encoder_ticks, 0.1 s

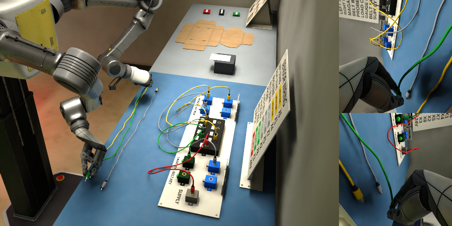R joints 87 37 -128 126 -141 101 -72, 431 -319 66, 0 -73 -68, 100 0 0, 1, tips 16 38 135, 17 62 137, 7 48 70, -11 46 62. L joints 80 43 -136 136 27 -109 116, 446 295 67, 1 73 -69, -100 2 0, 1, tips 16 -38 135, 17 -62 136, 7 -48 70, -11 -46 62. Torso joints 821. Base. Camera 908 -1108 926, -20 80 -57, 97 24 1
3039,2470,590,3481,440,3202,1226,1,16,38,135,17,62,137,7,48,70,-11,46,62,2962,2533,496,3601,2352,810,3364,1,16,-38,135,17,-62,136,7,-48,70,-11,-46,62,821,0,0,2048

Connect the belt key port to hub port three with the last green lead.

3038,2469,591,3478,442,3203,1225,0,17,47,133,18,54,135,7,48,69,-12,46,62,2962,2531,497,3599,2354,808,3364,0,17,-45,133,18,-54,134,7,-48,68,-11,-47,60,821,0,0,2048
